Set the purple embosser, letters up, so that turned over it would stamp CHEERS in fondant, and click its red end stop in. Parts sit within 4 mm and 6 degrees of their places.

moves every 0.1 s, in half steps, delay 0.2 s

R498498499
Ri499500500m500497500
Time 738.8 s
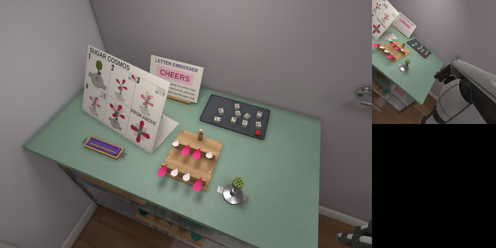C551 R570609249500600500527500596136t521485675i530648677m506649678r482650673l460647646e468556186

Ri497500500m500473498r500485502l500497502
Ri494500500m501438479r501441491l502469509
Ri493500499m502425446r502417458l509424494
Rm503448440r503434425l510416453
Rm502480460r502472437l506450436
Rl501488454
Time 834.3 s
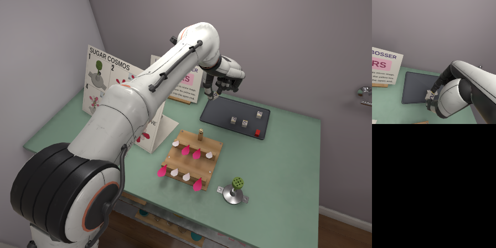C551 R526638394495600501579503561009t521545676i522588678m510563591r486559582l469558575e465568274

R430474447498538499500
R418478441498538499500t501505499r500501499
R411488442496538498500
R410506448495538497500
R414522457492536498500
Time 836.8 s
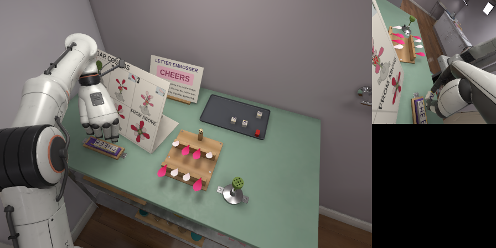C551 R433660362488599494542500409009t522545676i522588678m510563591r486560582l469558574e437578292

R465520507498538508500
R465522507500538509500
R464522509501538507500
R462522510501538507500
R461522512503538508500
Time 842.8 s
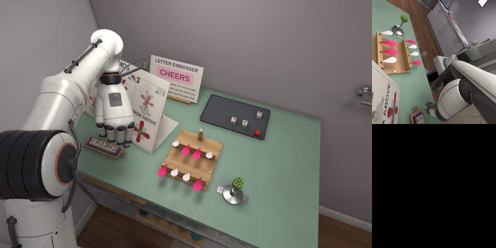C551 R449654355482598494537501407020t521537676i522596678m509562606r486557594l470555584e445573286

R574488490501462494500
R572490491501462494500
R573492492501462494500
R572492494503462495500
R573492496502462496500
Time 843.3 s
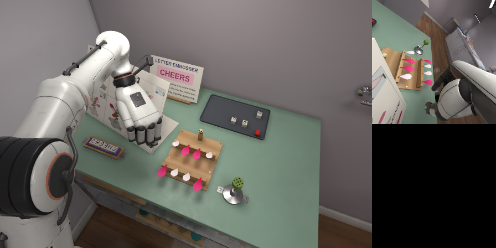C551 R469652353488599489567500426020t521537676i522596678m509562606r486557594l470555584e447569280

R572494498502462496500
R570496499504462496500
R569496501504462496500
R569496501504462496500
R571498502504462496500
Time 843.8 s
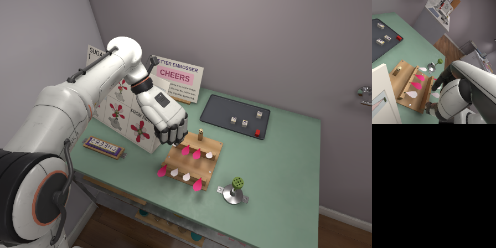C551 R488651353493599488589501454020t521537676i522596678m509562606r486557594l470555584e450565272

R570500504504462497500
R569500505505462498500
R571502506506462496500
R571502506506462496500
R570502508505462498500
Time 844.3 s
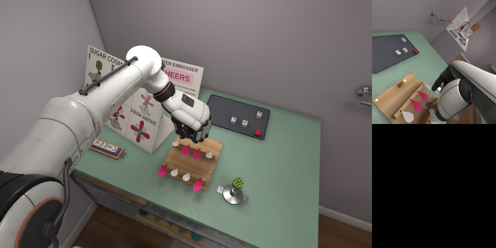C551 R507651355498599489599501488020t521537676i522596678m509562606r486557594l470555584e452562264

R571502511505462498500
R572506513505462498500
R572508516505462498500
R572508516507462499500
R572508518507464499500
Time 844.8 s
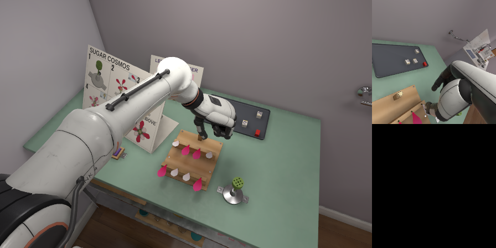C551 R526653359501600491597501523020t521537676i522596678m509562606r486557594l470555584e456561260

R573510519507462499500
R574514522506462501500
R575516524506464501500
R573518528507464499500
R574520530507462499500
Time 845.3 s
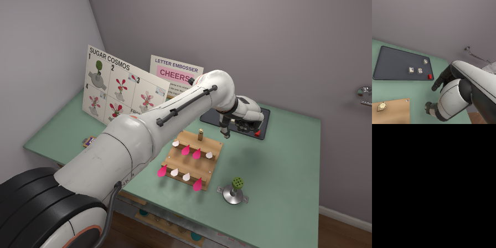C551 R546657365501600494583502555020t521537676i522596678m509562606r486557594l470555584e464563262

R575522533506464501500
R578528537506464501500
R573536541506464501500
R566540542506466501500
R554544536506470501500
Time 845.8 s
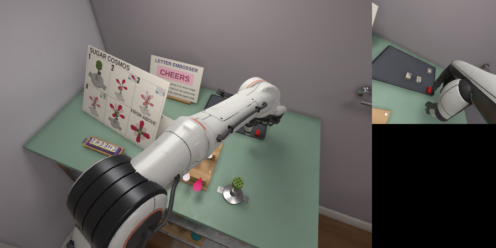C551 R565664375501600497559502581020t521537676i522596678m509562606r486557594l470555584e480572272

R538544528504476500500
R521534517504484500500
R509522509504492500500
R504510502
hold
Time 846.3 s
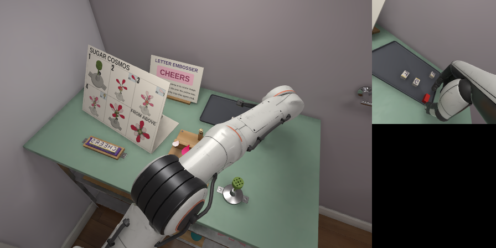C551 R576674383500600499539501592020t521537676i522596678m509562606r486557594l470555584e495587281

hold
hold
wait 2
R496496498
R496496500
hold
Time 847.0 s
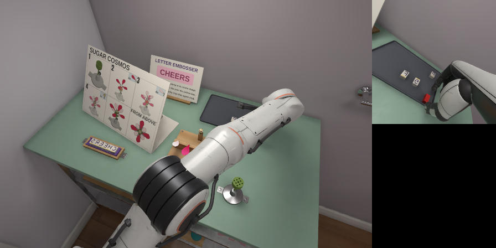C551 R576675384500600500539500592020t521537676i522596678m509562606r486557594l470555584e495588281

R498498499
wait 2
R500504500
R500510500
R500520500
R498524499
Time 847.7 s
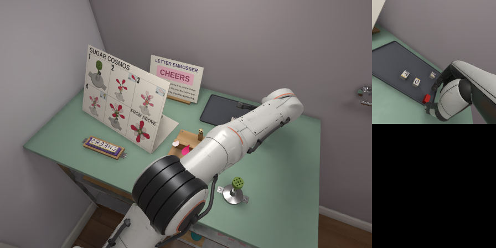C551 R576675384500600500539500592020t521537676i522596678m509562606r486557594l470555584e495588281

R498522499
R498512499
R499504497
hold
hold
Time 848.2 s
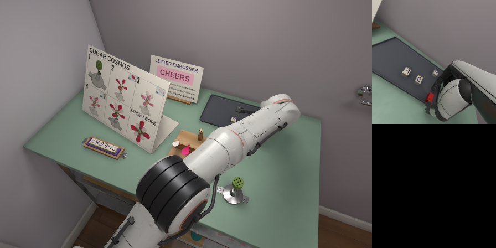C551 R576681384500600500539500592020t521537676i522596678m509562606r486557594l470555584e496590282

R498498499
Rt500502500i499496500
Rt500508500i500491500
Rt500511500i501487500
Rt500511500i501493499
Rt500499500
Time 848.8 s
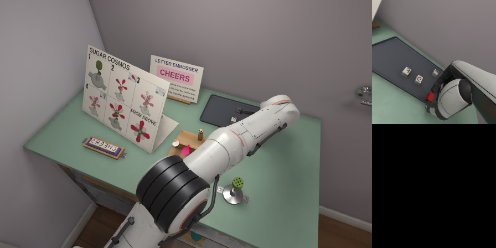C551 R576681384500600500539500592012t521542676i522590679m509562606r486557594l470555584e496590282

Rt501503498i501493497m500500498r500500498l500500499
Rt501509497i501488497m500499495r500500496l501500496
Rt502514496i502487497r500500496l501501496
Rm500500495r500500496l501501496
Rt501515496i502487496m500500495r500500496l501501496
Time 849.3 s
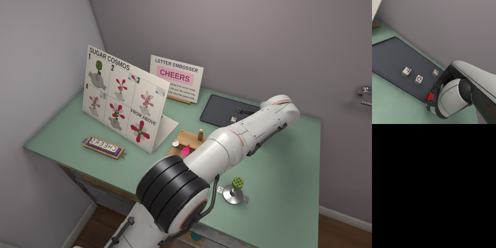C551 R576681384500600500539500592009t521543677i522585678m509562602r486557591l470555582e496590282

Rm500500496r500500496
Rm500500496r500501496l500501497
Rm500500496r500501496l500501497
hold
R498490499m500500496r499501497l500501497
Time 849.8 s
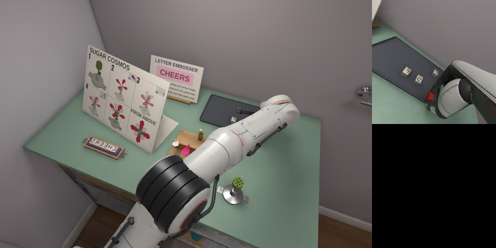C551 R576681384500600500539500592008t521544676i522585678m509562596r486557585l470557576e496590282

R497478496
R494458495t502515496i502488496m500501497r499502498l500501498
R487444489
R466436474m500502498r500502498l500501499
R443438458
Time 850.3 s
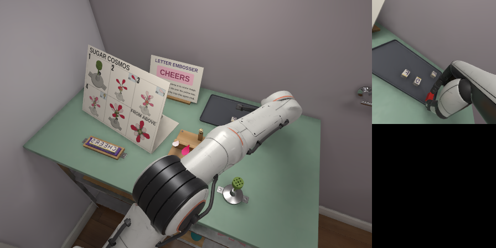C551 R576675383500600500539500592009t521544676i522585678m509563590r486559581l469559573e495588281

R425444449500498500500
R411454449
R407464453
R403472456
R398476458
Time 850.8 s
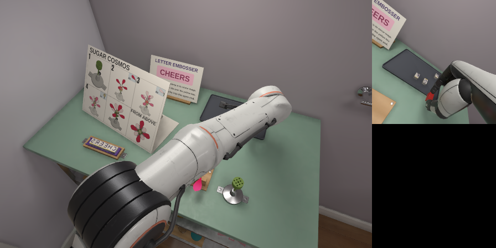C551 R558661372501600501539498592010t521544676i522585678m510564589r486560579l469560572e481571269

R396480461
R394484465
R396488470
R394490474
R392492475
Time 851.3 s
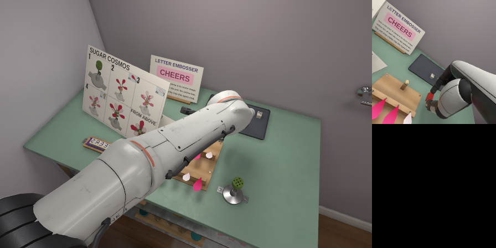C551 R531656362501600501539498592010t521544676i522585678m510564589r486560579l469560572e462560253

R394494478
R394496483498498504500
R390498487
R389500489
R390502492
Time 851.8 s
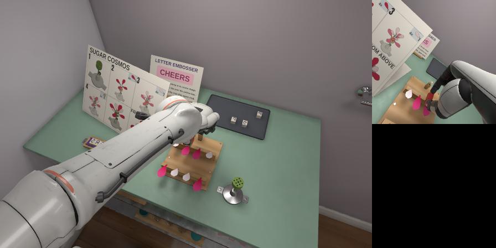C551 R503654356501600501538499592010t521544676i522585678m510564589r486560579l469560572e448556238

R391504495
R391506499
R389506503499498502500
R390508505
R391510508
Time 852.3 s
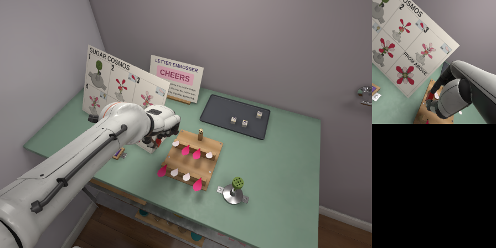C551 R473655354501600501538499592010t521544676i522585678m510564589r486560579l469560572e444556227

R392512511
R392514515
R394516519
R393518522
R395520526
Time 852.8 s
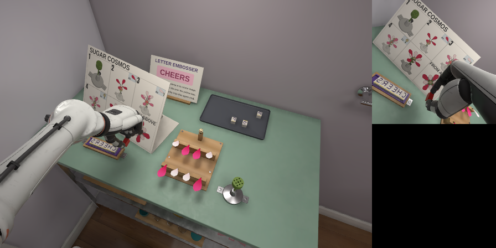C551 R444659357502600500538499593010t521544676i522585678m510564589r486560579l469560572e446556227

R399520528500498504500
R399524532
R403526537
R415530540
R430532537
